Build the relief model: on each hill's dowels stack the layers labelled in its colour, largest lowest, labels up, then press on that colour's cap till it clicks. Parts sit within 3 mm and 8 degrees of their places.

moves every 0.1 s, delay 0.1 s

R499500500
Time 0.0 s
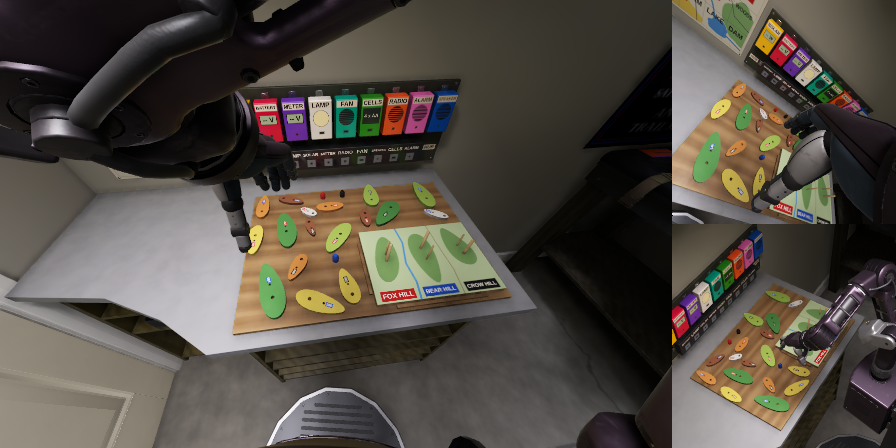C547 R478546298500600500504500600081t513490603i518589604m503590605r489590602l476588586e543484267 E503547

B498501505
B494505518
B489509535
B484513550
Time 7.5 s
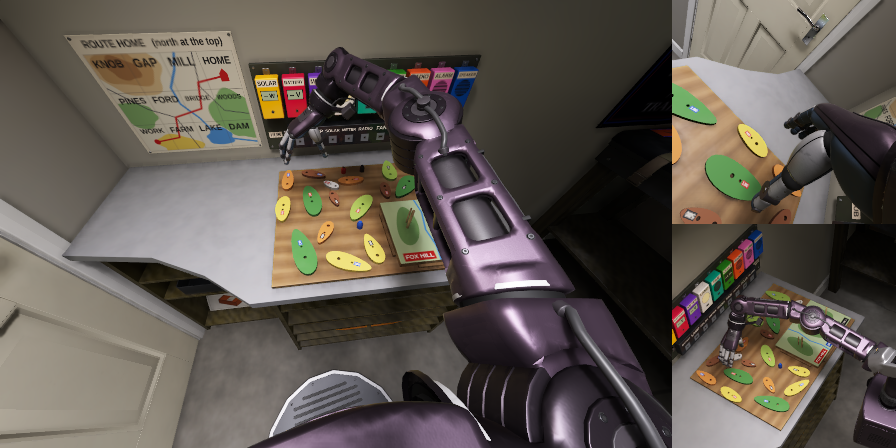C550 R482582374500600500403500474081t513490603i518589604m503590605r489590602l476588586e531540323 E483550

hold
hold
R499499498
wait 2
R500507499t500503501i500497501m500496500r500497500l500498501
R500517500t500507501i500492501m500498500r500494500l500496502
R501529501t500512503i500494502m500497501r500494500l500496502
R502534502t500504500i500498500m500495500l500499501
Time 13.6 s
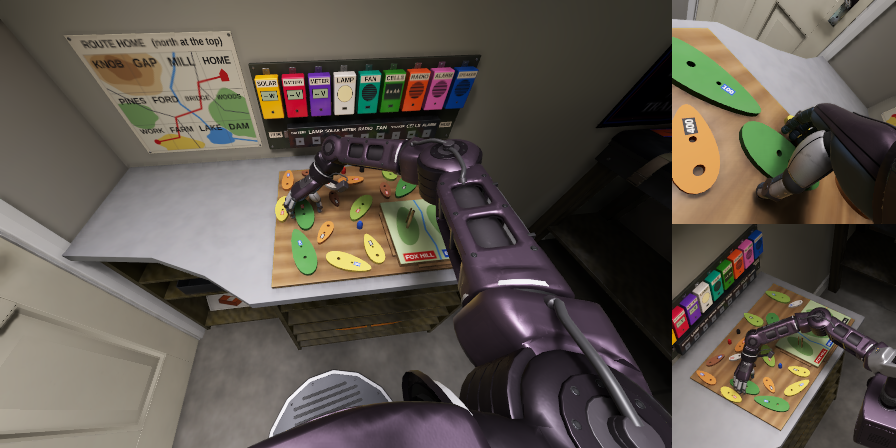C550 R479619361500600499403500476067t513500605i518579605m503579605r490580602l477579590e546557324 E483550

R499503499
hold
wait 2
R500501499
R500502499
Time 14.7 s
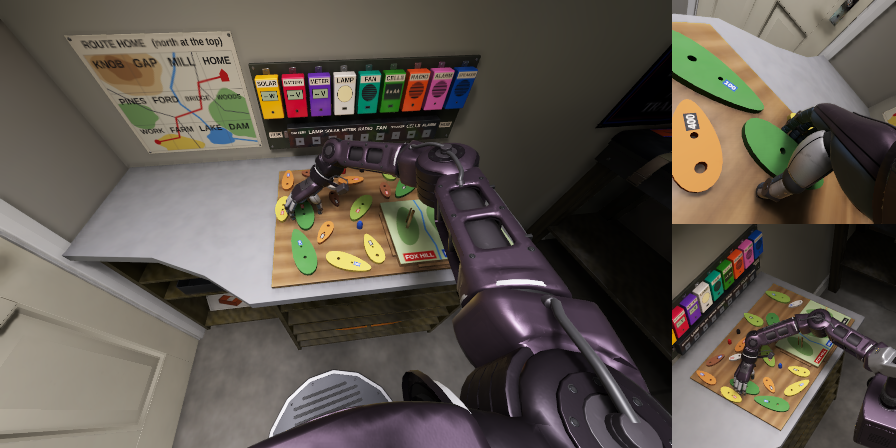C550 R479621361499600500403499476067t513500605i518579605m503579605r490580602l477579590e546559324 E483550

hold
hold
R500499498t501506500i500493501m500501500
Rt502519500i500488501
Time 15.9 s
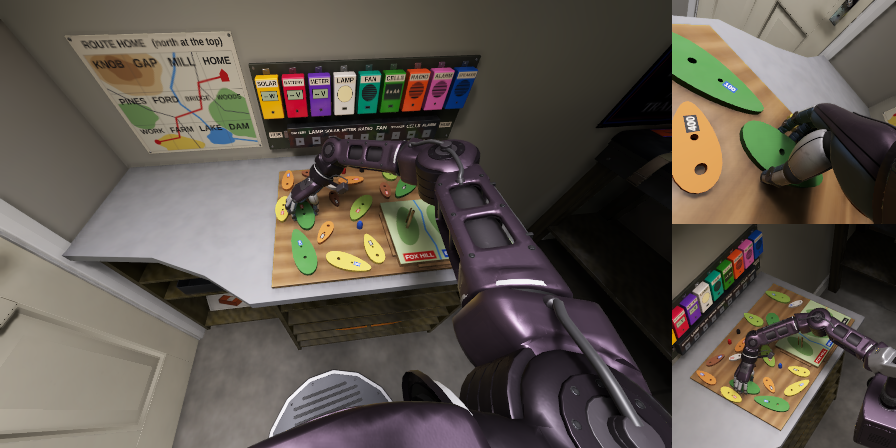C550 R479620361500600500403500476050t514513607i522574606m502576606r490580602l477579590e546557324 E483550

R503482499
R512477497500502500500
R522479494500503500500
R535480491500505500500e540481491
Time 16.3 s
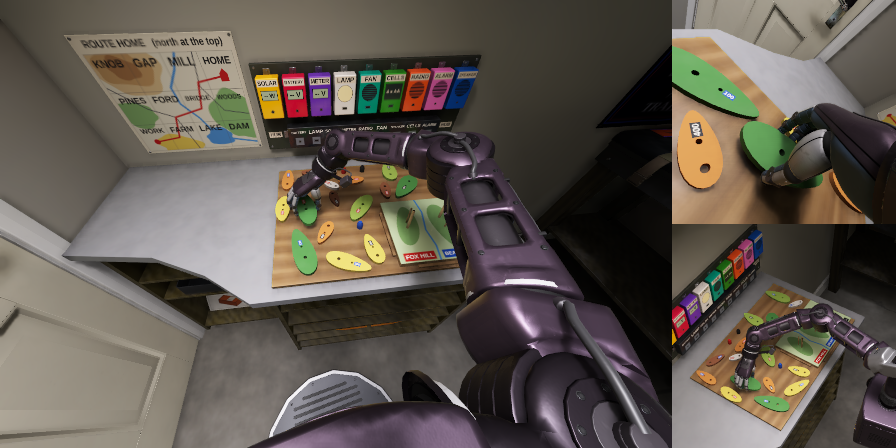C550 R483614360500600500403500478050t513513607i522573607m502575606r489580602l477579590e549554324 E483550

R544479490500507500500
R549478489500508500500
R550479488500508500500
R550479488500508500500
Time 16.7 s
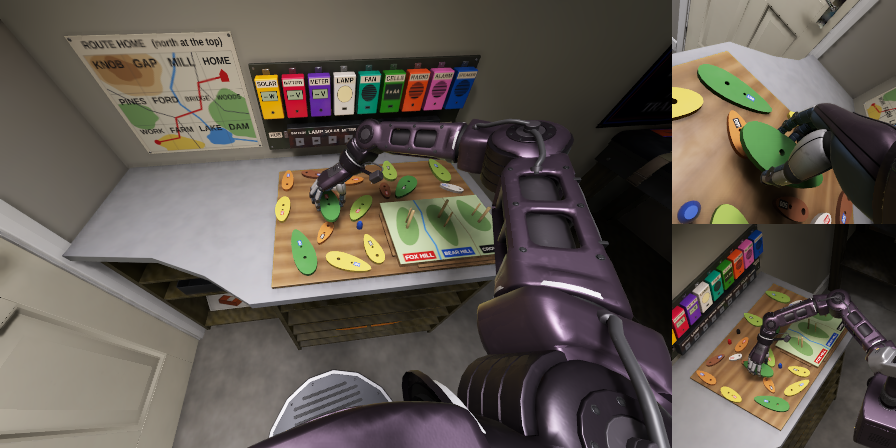C550 R500606356500600500401500487050t513513607i522573607m502575606r489580602l477579590e567547319 E483550

R550478488500508500500e544490473
R549478488500508500500e540490471
R549479488499508499500
R550481488499508499500
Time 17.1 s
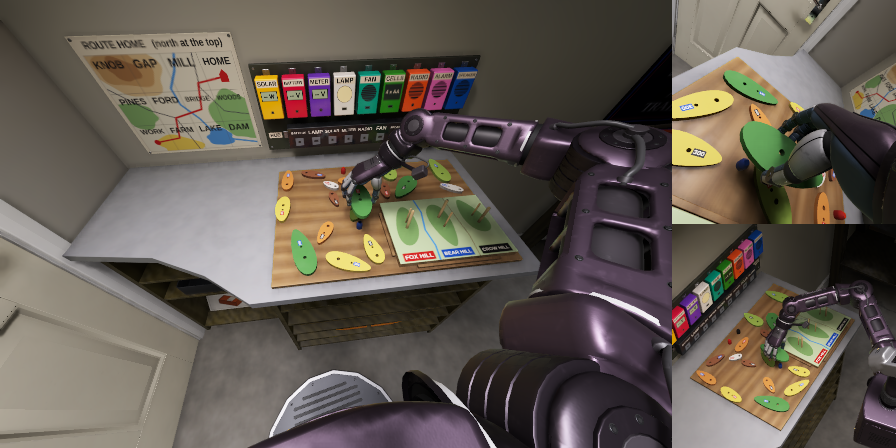C550 R520598352499600501400499498050t513513607i522573607m502575606r489580602l477579590e585543308 E483550

R550482489500507500500
R545485490500507500500
R536488492500506499500
R525491494500504499500
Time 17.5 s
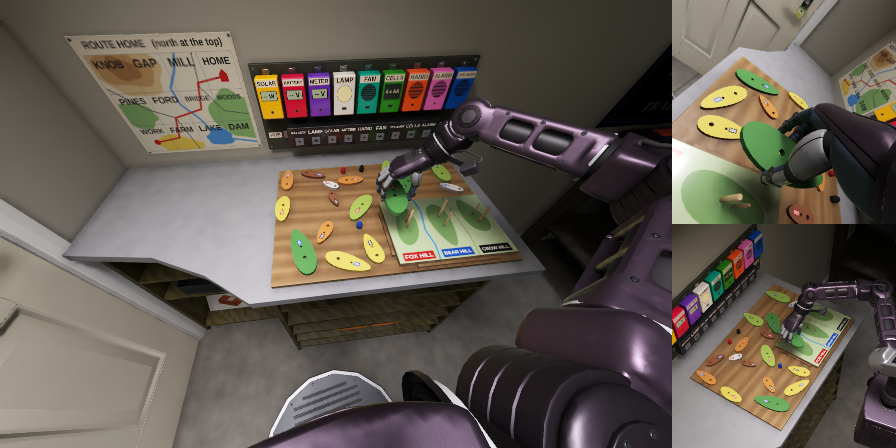C550 R540591348499600500400499509050t513513607i522573607m502575606r489580602l477579590e598544295 E483550

R516494496
R507497498499501500500
hold
hold
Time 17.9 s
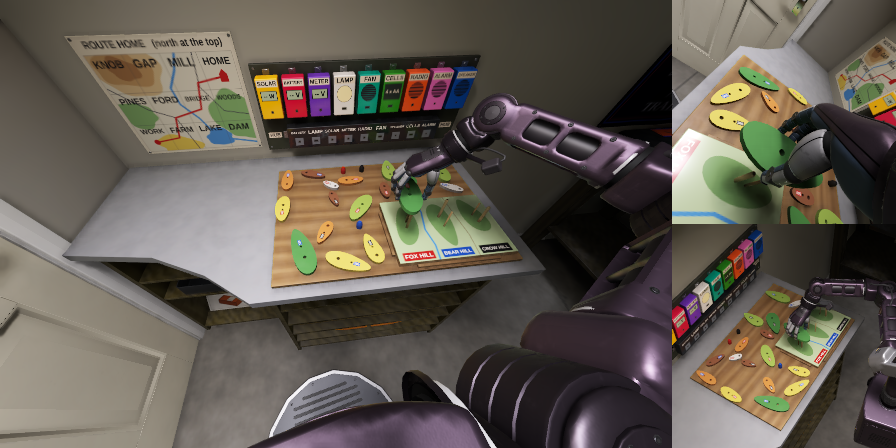C550 R546589347500600500401500512050t513513607i522573607m502575606r489580602l477579590e602546290 E483550

R499500499
hold
R502502498
R506506498
R510511497501500499500
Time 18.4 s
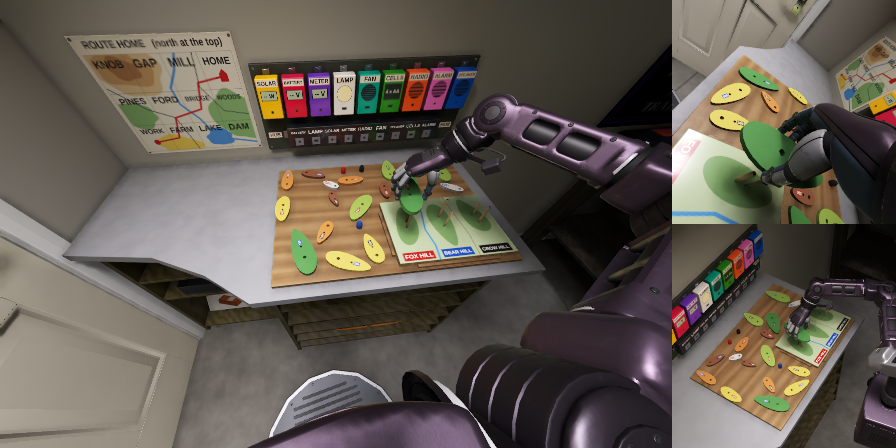C550 R546589347500600500401500512050t513513607i522573607m502575606r489580602l477579590e602546290 E483550

R511515496
R509515496
R505513498
R502509499
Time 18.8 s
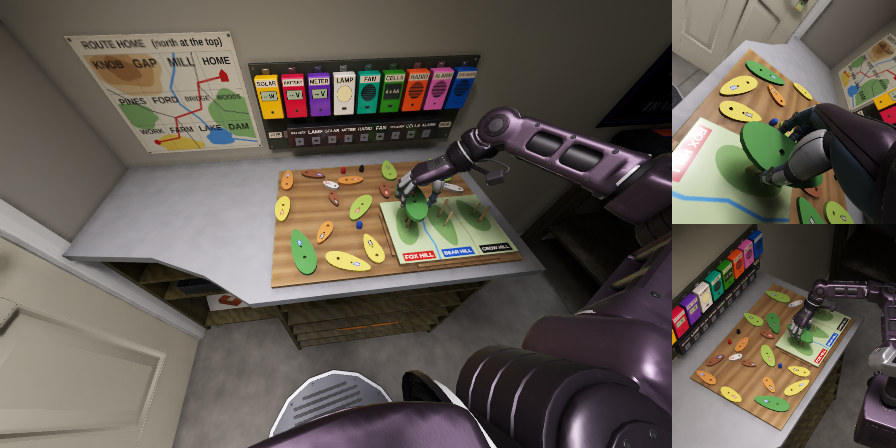C550 R550594346500600501401500512050t513513607i522573607m502575606r489580602l477579590e604548287 E483550

hold
hold
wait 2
R498499500
hold
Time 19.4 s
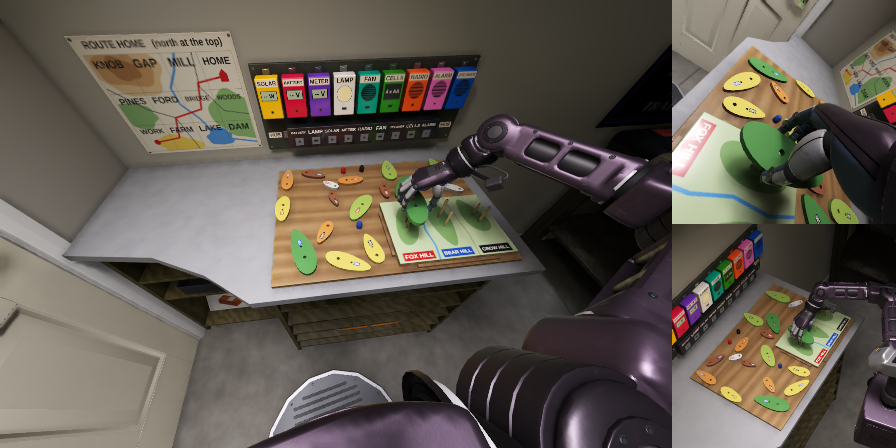C550 R551597346500600501401500512050t513513607i522573607m502575606r489580602l477579590e604549287 E483550

hold
hold
R499501500499501500500
R499503500
R499505499
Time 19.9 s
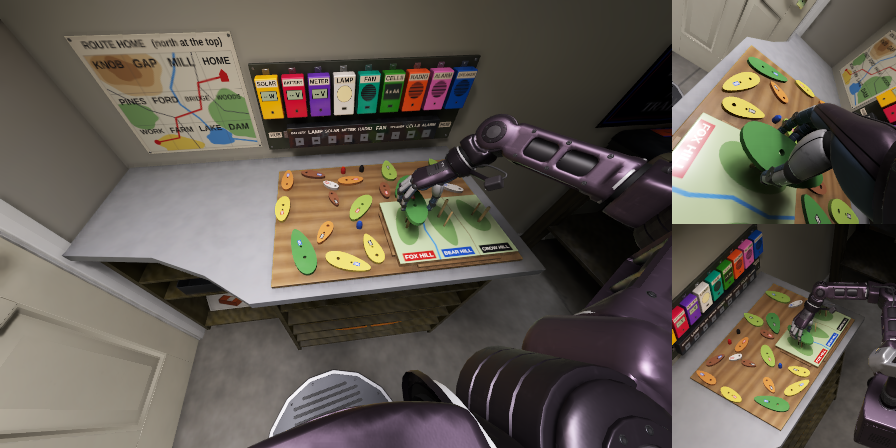C550 R551597346500600500401500513050t513513607i522573607m502575606r489580602l477579590e604549288 E483550

R499506499
R499507499
R499508499
R499509499
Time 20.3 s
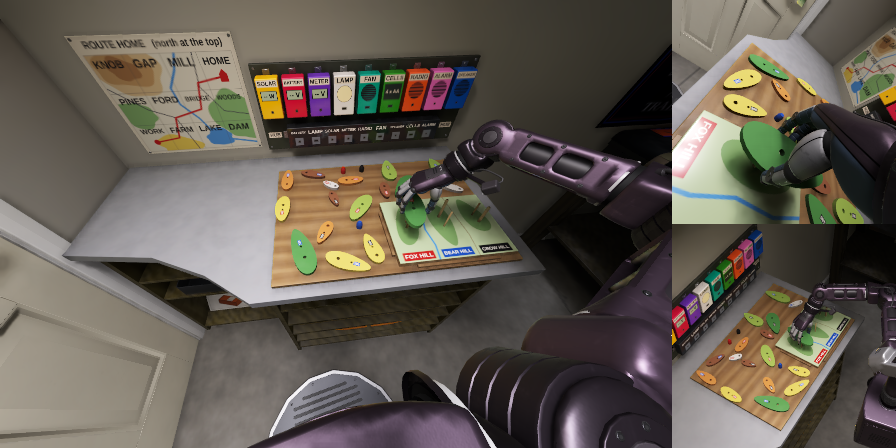C550 R551600346500600500401500513050t513513607i522573607m502575606r489580602l477579590e604549288 E483550

R499509499
hold
R499502500
hold
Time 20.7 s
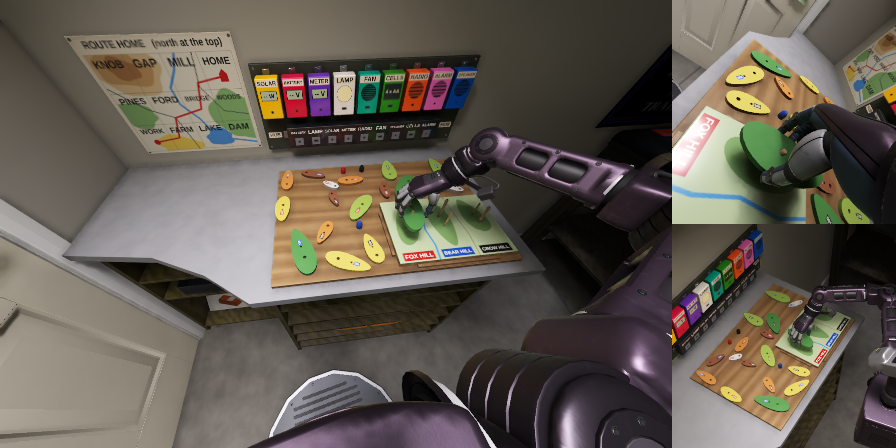C550 R551603346500600500401500513050t513512607i522573607m502575606r489580602l477579590e604550288 E483550

hold
hold
R499507499
R499514499
R500518499
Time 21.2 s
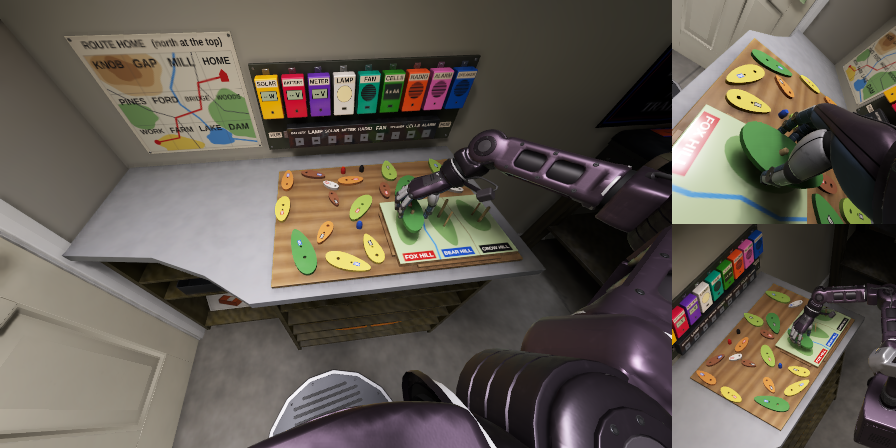C550 R551605346500600500401500513050t513512607i522573607m502575606r489580602l477579590e604550288 E483550

R500518500e498500502
R499519499e497500503
R499518499
R499513499
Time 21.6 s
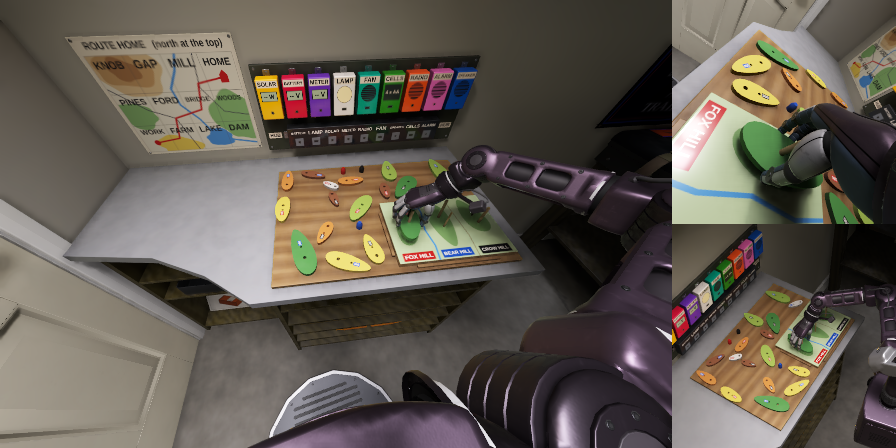C550 R551613346500600500401500513050t513512607i522573607m502575606r489580602l477579590e603551289 E483550

R499508499
R499503500
hold
hold
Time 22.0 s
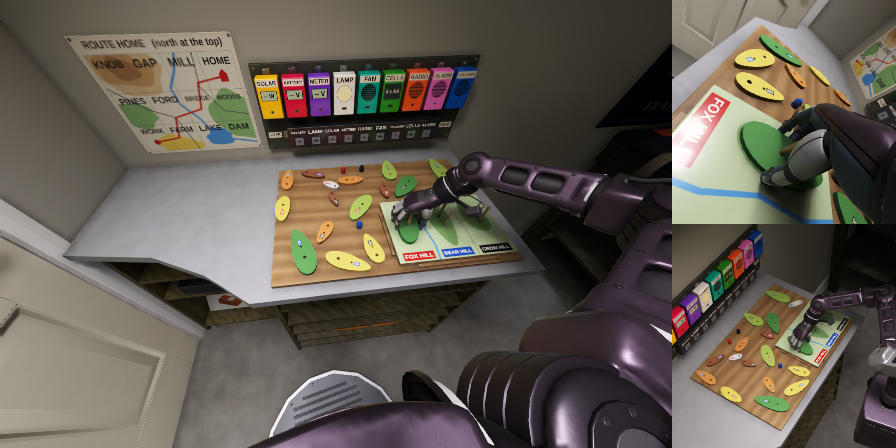C550 R551616346500600500401500513050t513512607i522573607m502575606r489580602l477579590e603551290 E483550

hold
Rt498491498i500505500m500505500l501500500
Rt498490497i500506500m500508500l501500500
Ri501508499m500511499l499500500
Rt499493498i499504499m500504499l499500500
Rt499493499i497501499m501498499
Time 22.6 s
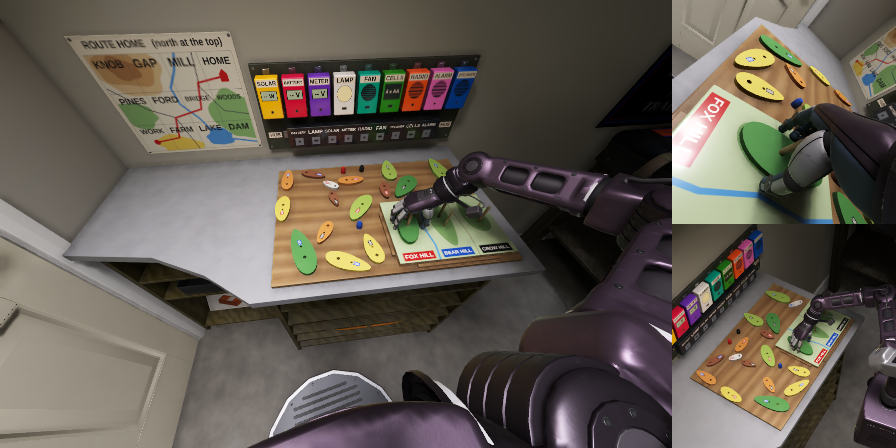C550 R551616346500600500401500513064t512504605i522579606m501583606r489580602l477579590e603551290 E483550

Rt500496500m501495500
Ri497499500m501497500
hold
hold
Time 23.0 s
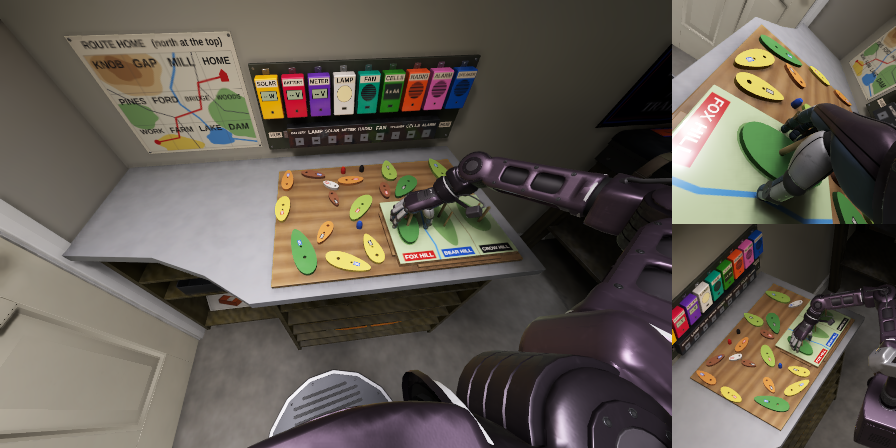C550 R551616346500600500401500513069t511499604i518580606m503580605r489580602l477578591e603551290 E483550

R499487499t501505501m501499500r500499500l500502499
R499473499t501512501i500496500m501497500
R499458499t501505501i500499500m500499500
R499453500t501511500i500495500m500496500
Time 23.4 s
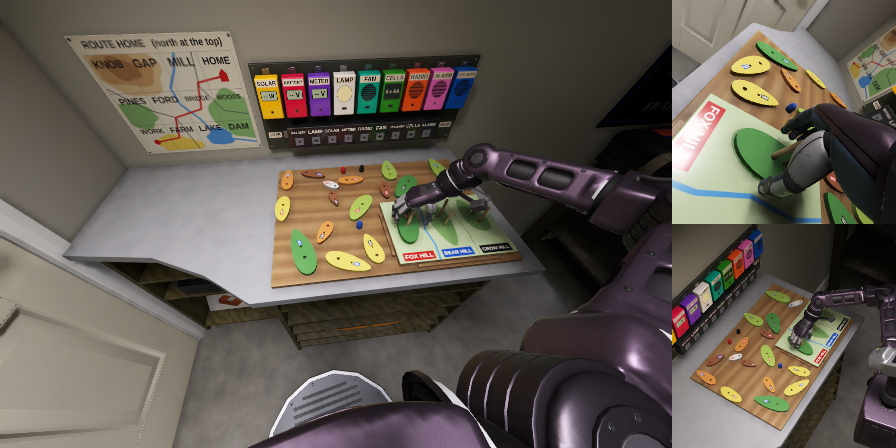C550 R551609346500600500401500513060t512506605i518577606m503578605r490579602l477577591e603551289 E483550

R497461501500501500500t500494499i500501499m500499500
R494475504500502500500
R485488510500505500500i500502500m500501500
R476494517500509500500m500501500e488491517
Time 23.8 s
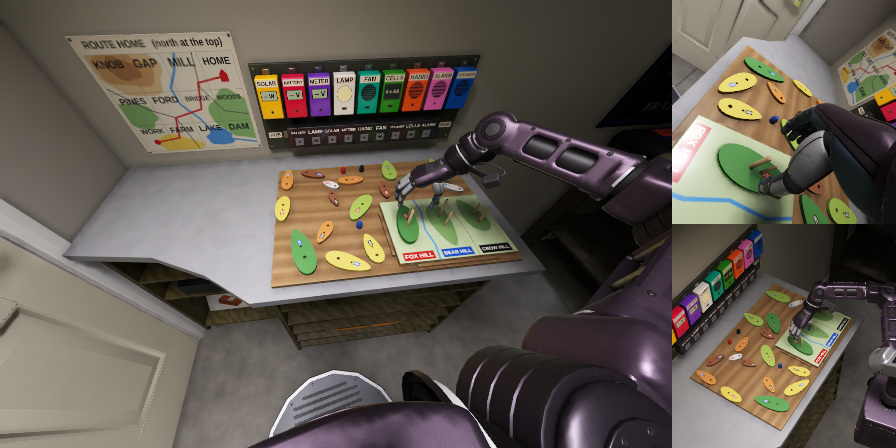C550 R549596347500600500401500515062t512503604i518578605m503577605r490579602l477577591e604548288 E483550

R466499524500512500500t500499500e481487525
R460502530500515500500
R458506532501516500500
R458510531501515500500
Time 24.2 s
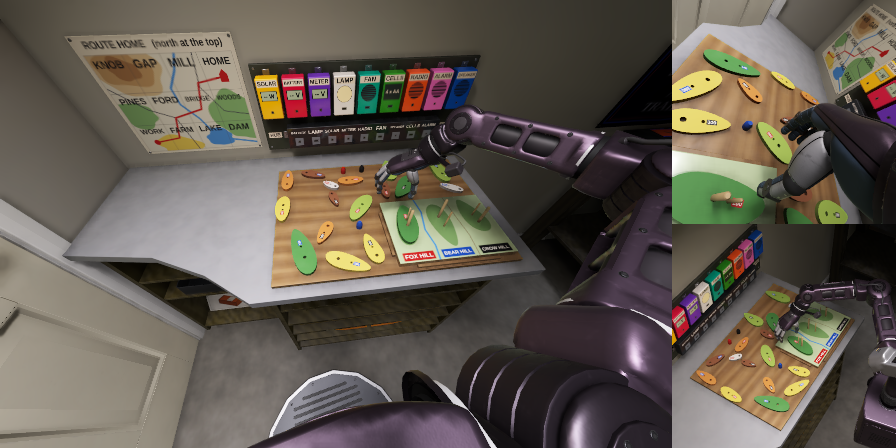C550 R536596357500600499405501532065t512501604i518578606m503578605r490579602l477577591e597544297 E483550

R463511527501513500500
R469510522501511500500e474494521
R478507516501509501500
R486503510501506501500
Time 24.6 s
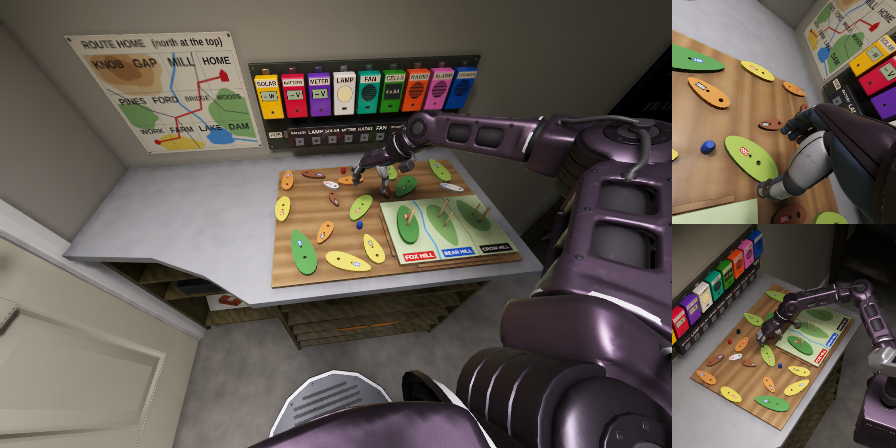C550 R522600367501600500412501548064t512501604i518578606m503578605r490579602l477578591e585541308 E483550

R493501504
hold
hold
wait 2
R500500499
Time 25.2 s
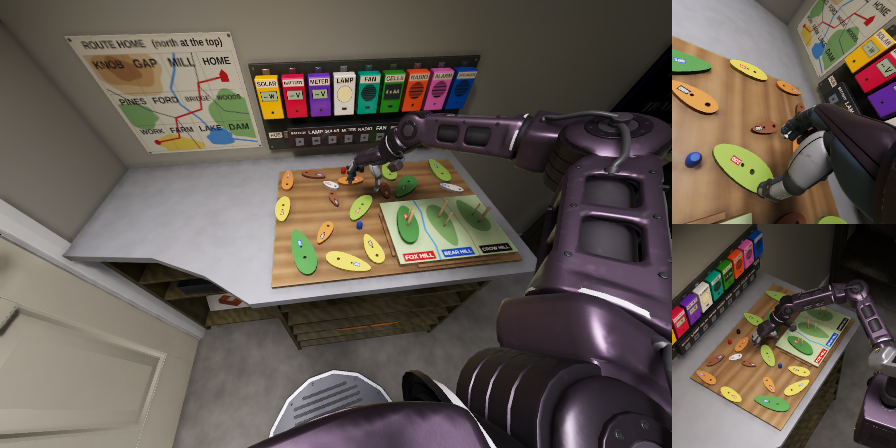C550 R520600370500600500414500551064t512501604i518578606m503578605r490579602l477578591e582541310 E483550

R500500498
hold
hold
R500499499
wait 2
R499511499
R498523500500499499500
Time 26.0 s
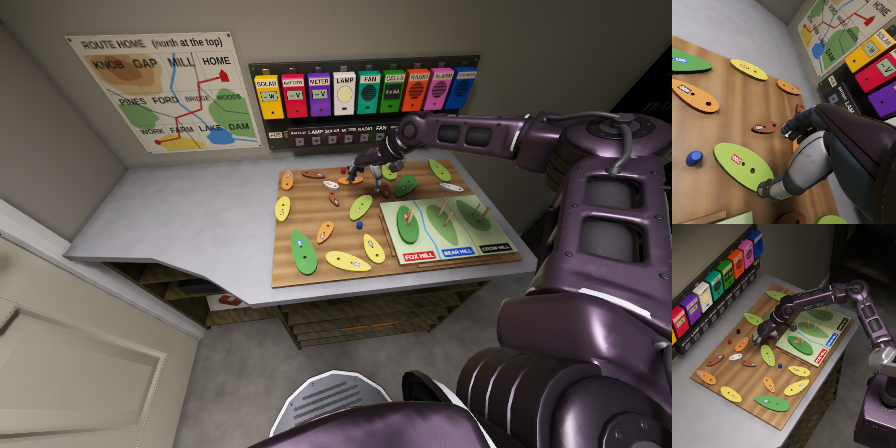C550 R520601370500600500414499551064t512501604i518578606m503578605r490579602l477578591e582541310 E483550

R498531500
R498531500
R499527499
R499523499e495508504
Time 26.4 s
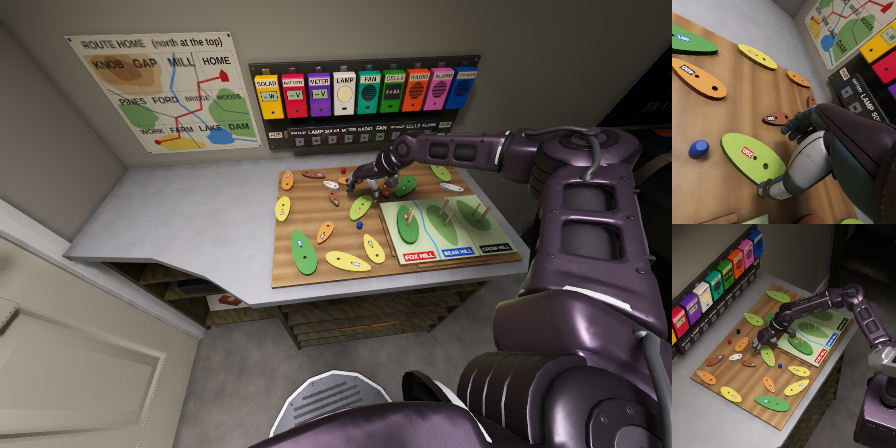C550 R520613370501600500413501550064t512501604i518578606m503578605r490579602l477578591e581546312 E483550

R499517500
R499512499
R500508499
R500504499
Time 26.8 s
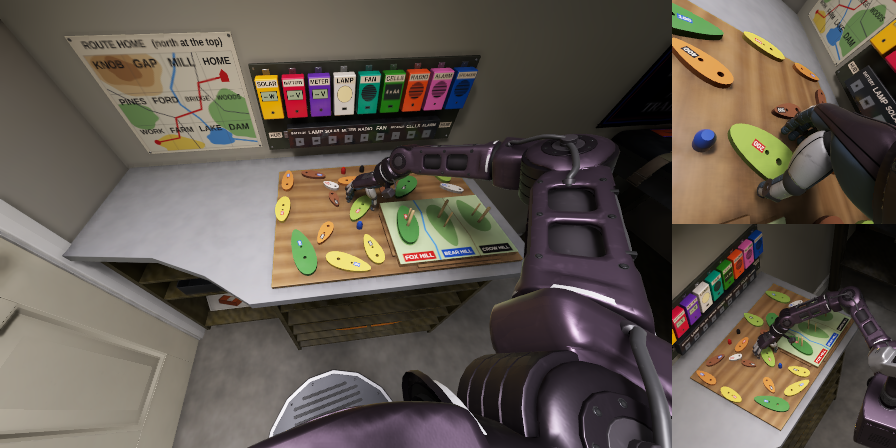C550 R520619370500600500413500550064t512501604i518578606m503578605r490579602l477578591e579549313 E483550

R499502499
R499500499
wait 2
R500500499t500506500i500496500m500495500r500495500l500495501
Rl500495501
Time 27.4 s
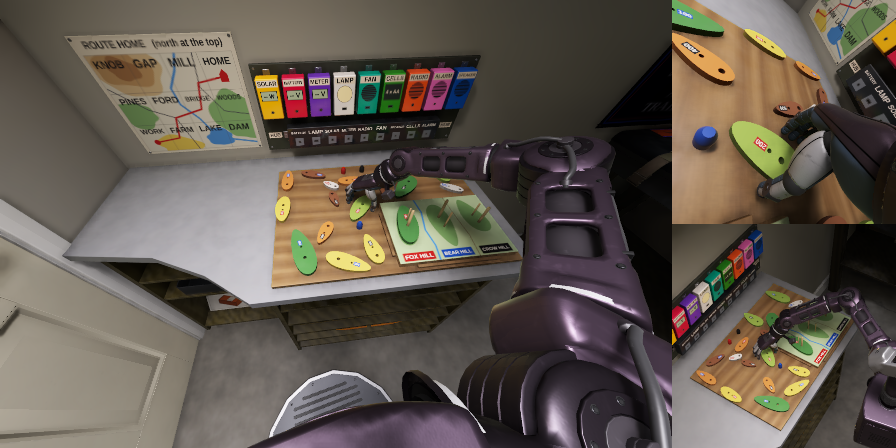C550 R520621370500600500413500550064t512501604i518578606m503578605r490579602l477578591e579550313 E483550

Rt500506500i500496500m500495500r500495500l500495500
Rt500505500i500496500m500495500r500495500l499499499
Rt500505500i500496500m500495500r500495500l499501499
Rt500505500i500496500m500495500r500495500l499502498
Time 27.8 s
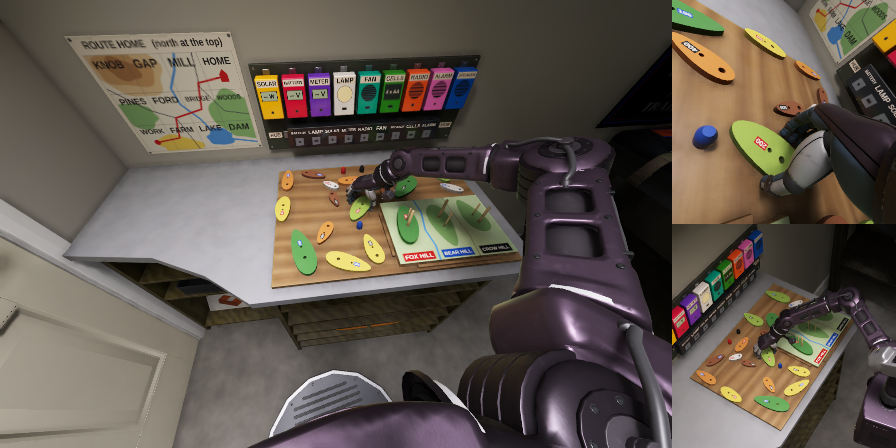C550 R520621370500600500413500550052t512508604i518573606m503571605r490572602l478568593e579550313 E483550

Rt500505500i500496500m500495500r500495500
Rt500499500i500496500m500500499r500495500
Rt500501500i500500499m500499500r500496500l500496499
Rt500509500i500498500m500498500
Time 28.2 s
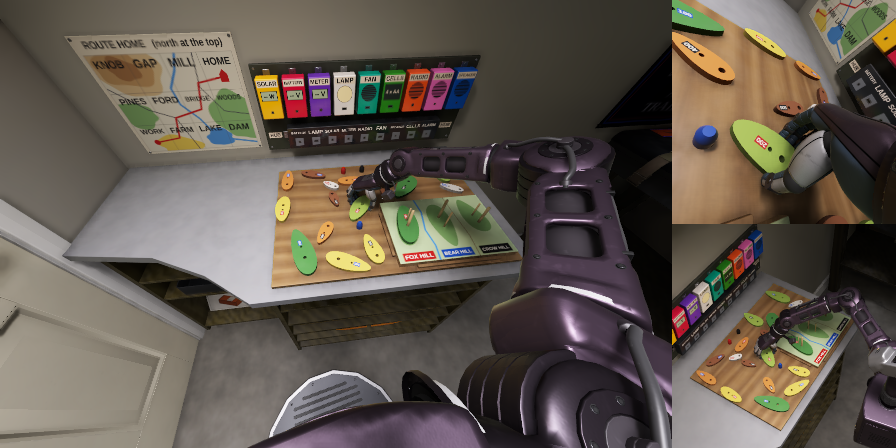C550 R520621370500600500413500550047t513509604i518569606m503568605r490566602l477570592e579550313 E483550

Rt501517498i500495499m500496499
Rt501520497i500492499m500495499
Ri500491499m500494499r500497499
R499492499t500519497i500490499m500493499l500499500
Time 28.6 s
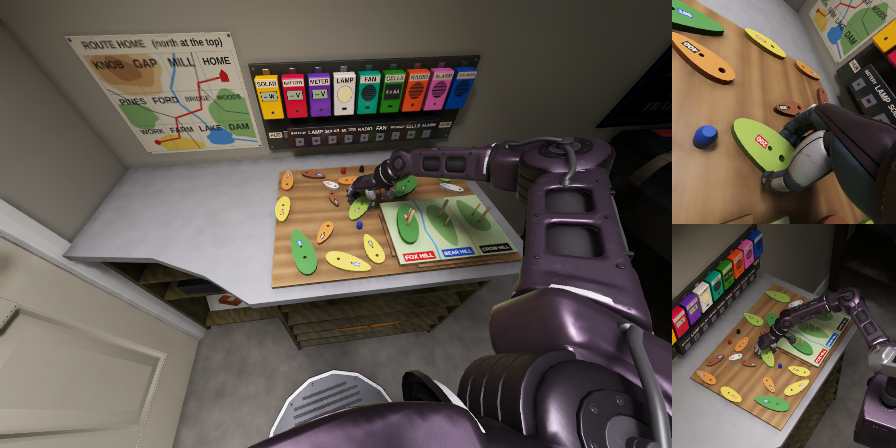C550 R520621370500600500413500550045t513512604i518569605m503568605r489566602l477565591e579550313 E483550

R499478499
R499461499
R499448498
R499446498e506476492
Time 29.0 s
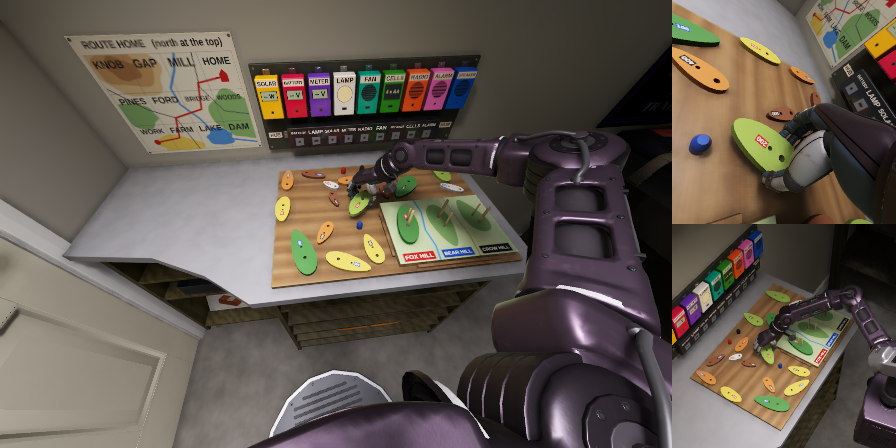C550 R520613370500600500414500550044t513511605i518568605m503568605r489565602l477564591e580546312 E483550

R499452499e503479494
R499467499e502488496
R499483499e501495498
R500495499e501498499
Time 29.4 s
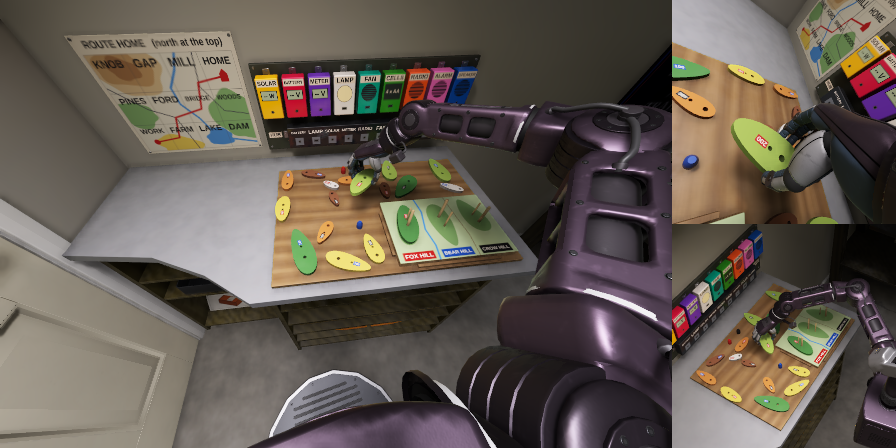C550 R520594370500600500413500550044t513511605i518568605m503568605r489565602l477564591e582538310 E483550

Re500499500
hold
hold
R499496499
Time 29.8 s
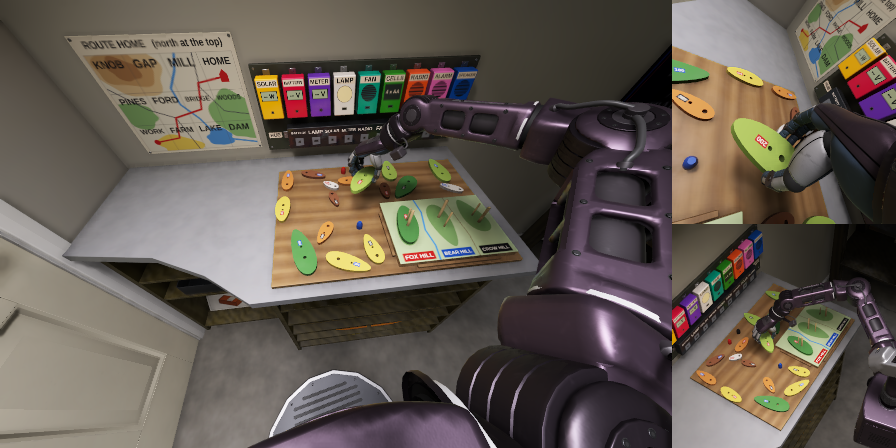C550 R520594370500600500413500550044t513511605i518568605m503568605r489565602l477564591e582538310 E483550

R499491499e500492500
R499484499t499519497m501493499e500485500
R499479499e501480500
R499474499e501477499
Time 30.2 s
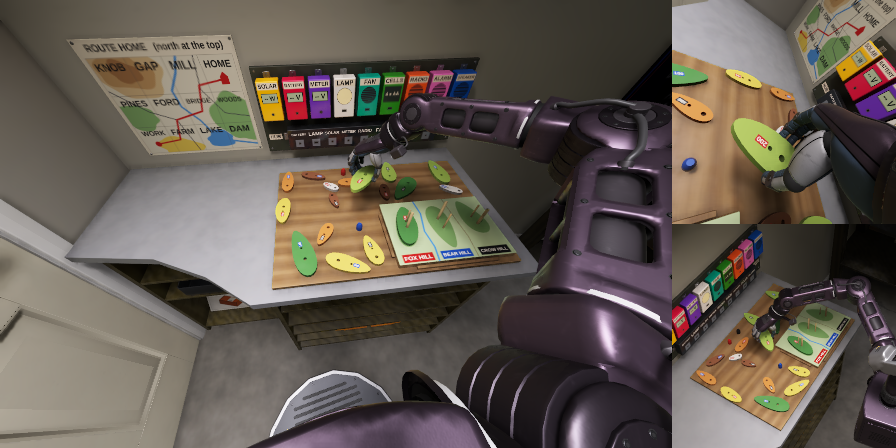C550 R520593370500600500413500550044t513511605i518568605m503568605r489565602l477564591e582538309 E483550

R500471499e501476499
R500473498e501477499
R499478498e501479500
R499477499e500478500
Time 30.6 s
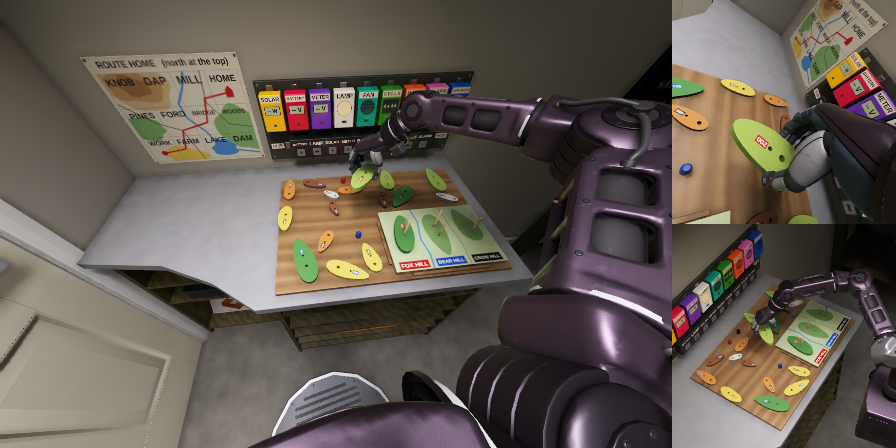C550 R520591370500600500413500550044t512511605i518568605m504568605r489565602l477564591e582537309 E483550

R499477499e500478500
R499479499e500480500
R499480499e501481500
R500477499e501479500
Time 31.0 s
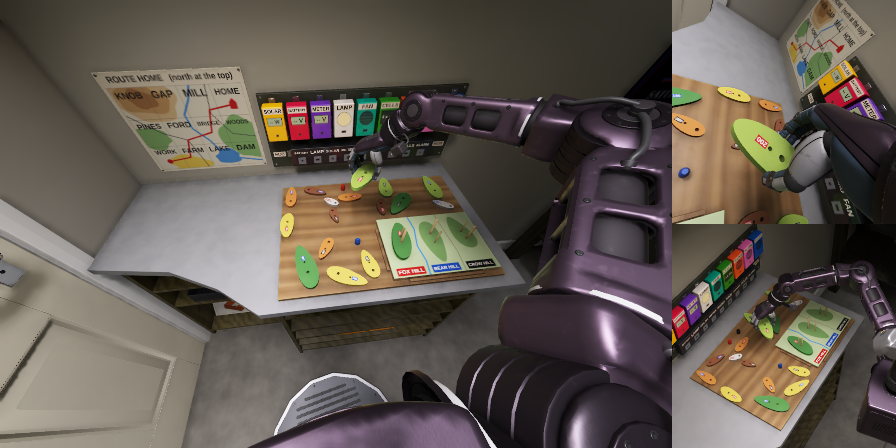C550 R520591370500600500413500550044t512511605i518568605m504568605r489565602l477564591e582537309 E483550

R500476499e501477500
R499476498e500476500
R499478498e500477500
R499477498e500478500
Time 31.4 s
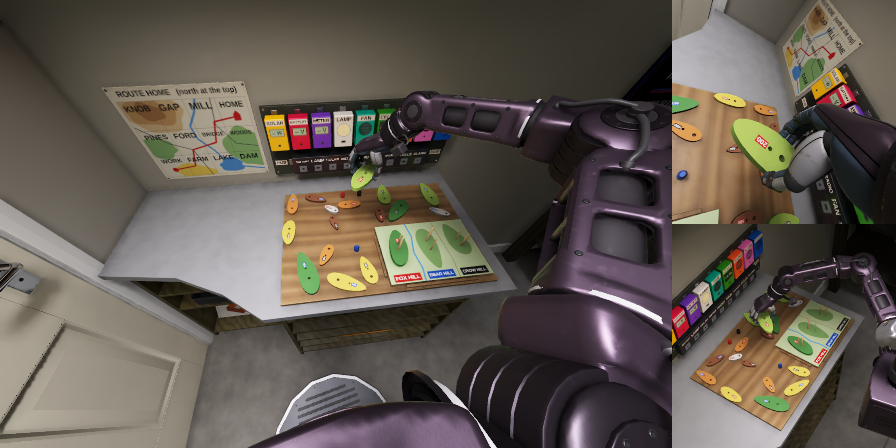C550 R520592370500600500413500550044t512511605i518568605m504568605r489565602l477564591e582538309 E483550

R499477499e501479500
R499477499e500479500
R499479499e500480500
R499484499e500482500
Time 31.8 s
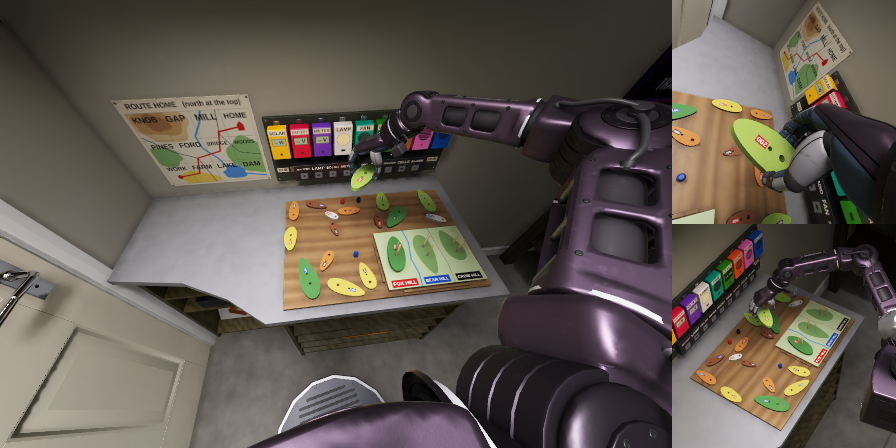C550 R520592370500600500413500550044t512511605i518568605m504568605r489565602l477564591e582537309 E483550

R499490499e500487501
Re501494500
hold
hold
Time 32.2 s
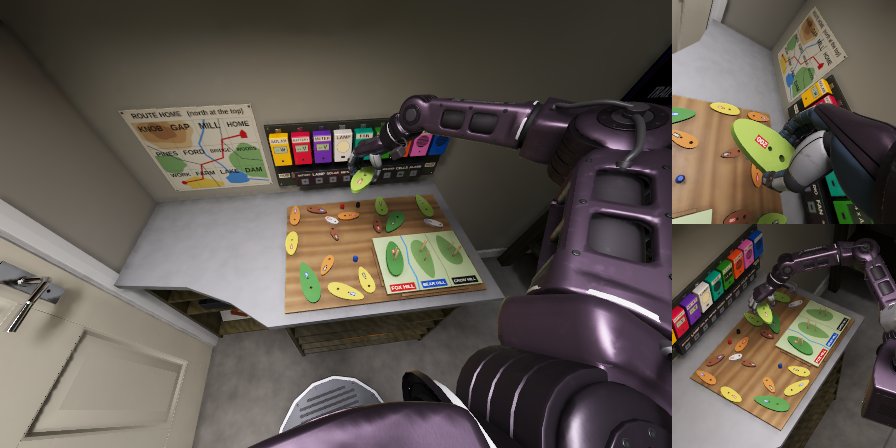C550 R520594370501600500413500550044t512511605i518568605m504568605r489565602l477564591e582538310 E483550

hold
hold
B500503500
B498513500
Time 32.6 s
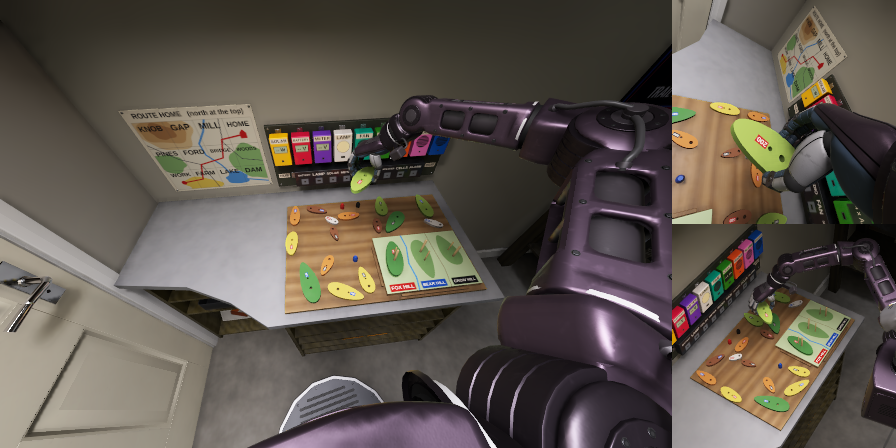C550 R520594370500600500413500550044t512511605i518568605m504568605r489565602l477564591e582538310 E483550

B495529500
B492543500
B491552500
B491555500
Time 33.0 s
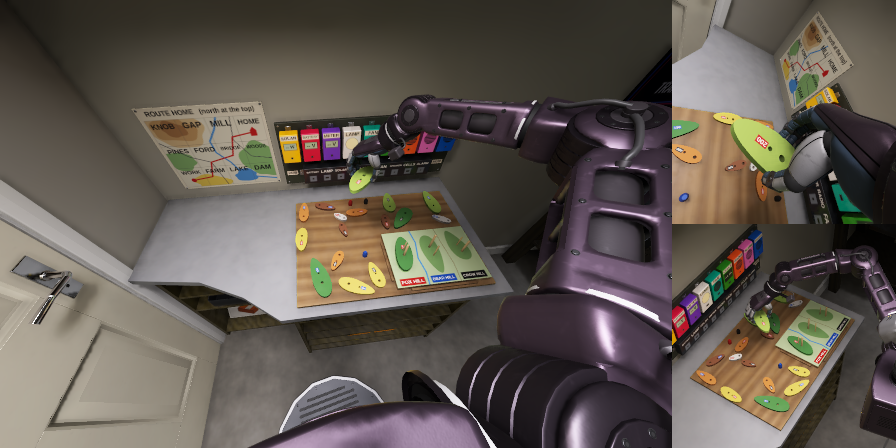C550 R518594370500600500413500550044t512511605i518568605m504568605r489565602l477564591e583538310 E483550

Rt501519496i499491499r501498500 B491552499
B492544499
B495531500
B498516500
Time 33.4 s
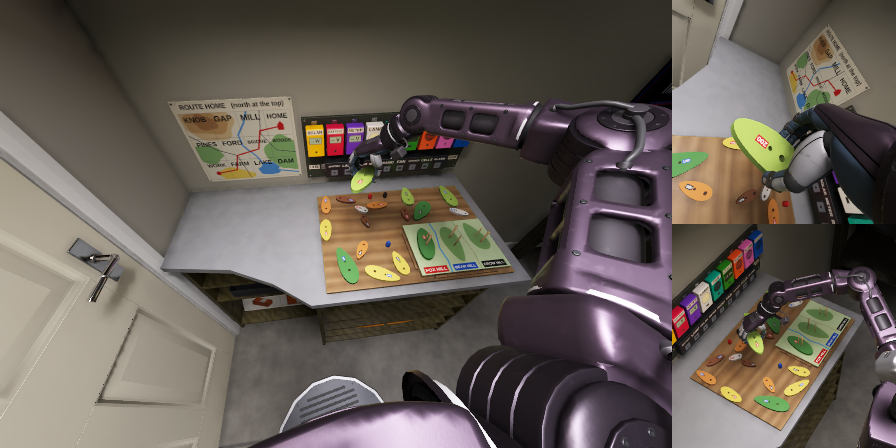C550 R520593370501600500413500550044t513512604i518568605m504568605r490566602l477564591e585538311 E483550

hold
hold
hold
hold
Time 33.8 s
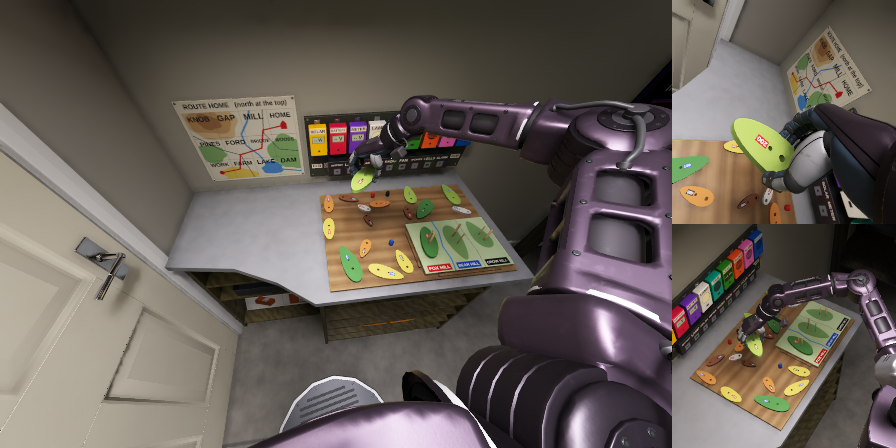C550 R520594370500600500413500550044t513512604i518568605m504568605r490566602l477564591e582538309 E483550

hold
hold
hold
R501500499
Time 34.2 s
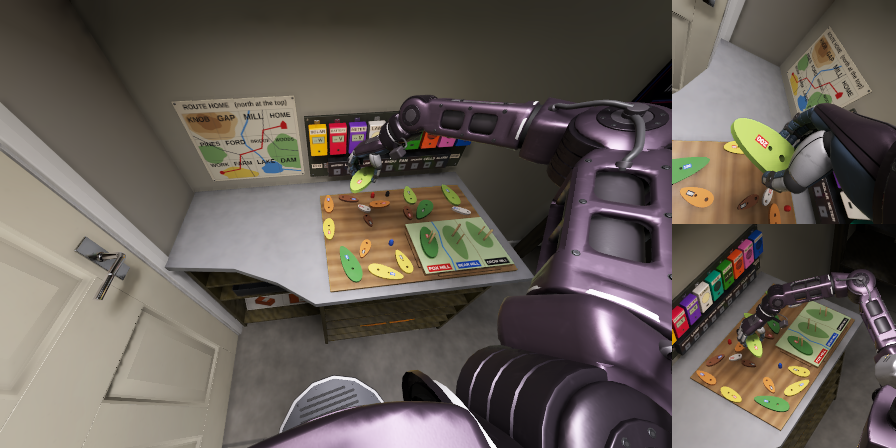C550 R520594370501600500413500550044t513512604i518568605m504568605r490566602l477564591e582538310 E483550

hold
hold
R502502498500505500500
R507505498500510500500
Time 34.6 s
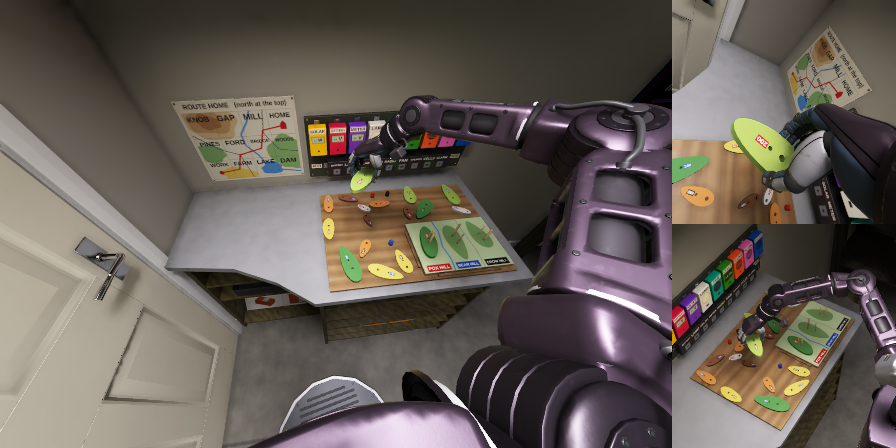C550 R520594370500600500414500551044t513512604i518568605m504568605r490566602l477564591e582538309 E483550

R512508497500515500500e511504493
R515510497500518500500e513505491
R516511497500520500500e513506491
R516511497501520500500e513508491
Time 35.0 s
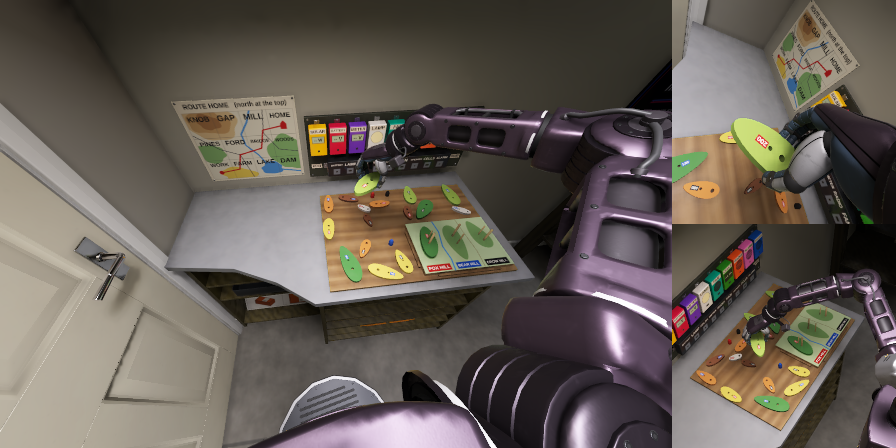C550 R525598370500600500427500568044t513512604i518568605m504568605r490566602l477564591e585539307 E483550

R515511497500520500500e511507492
R515512497500520500500e510510493
R515512498500521500500
R516511498500521500500
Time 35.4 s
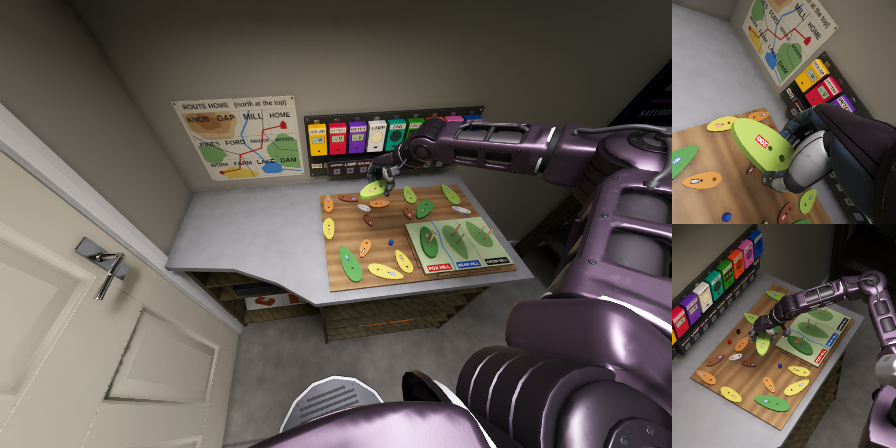C550 R531603369500600500448500586044t513512604i518568605m504568605r490566602l477564591e590542304 E483550

R516511497500521500500
R515511497500520500500
R515511497500520500500
R516512498500520500500
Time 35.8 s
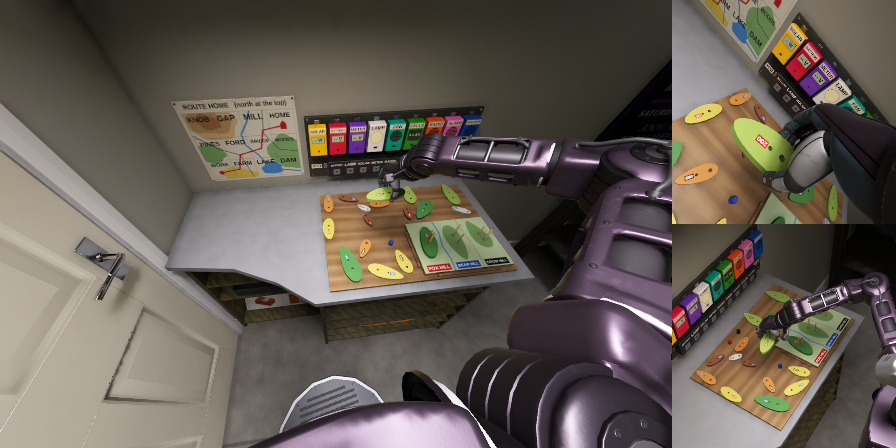C550 R538607368500600500475500597044t513512604i518568605m504568605r490566602l477564591e592545302 E483550

R516512498500521500500
R515512497500521500500m500492498
R515511497500520499500
R515511497500520499500
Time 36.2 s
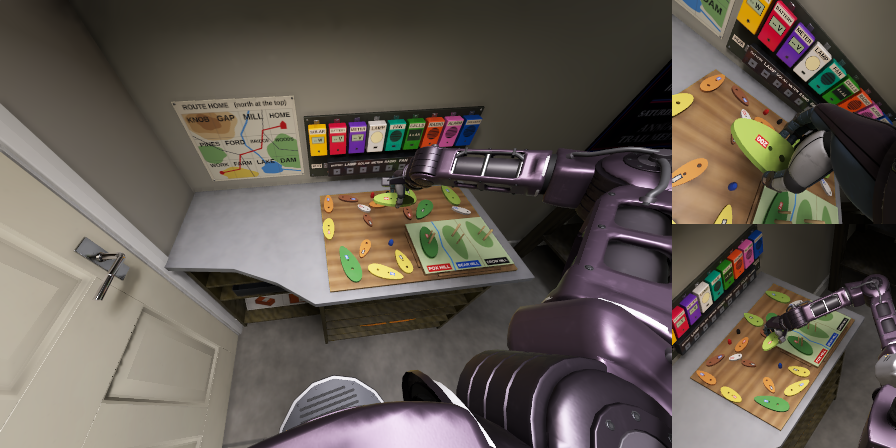C550 R545612368500600500503500600044t513512604i518568605m504568605r490566602l477564591e593547302 E483550

R516511498500520500500
R516512498500520500500e497502503
R516511498500520500500
R515511498500520500500
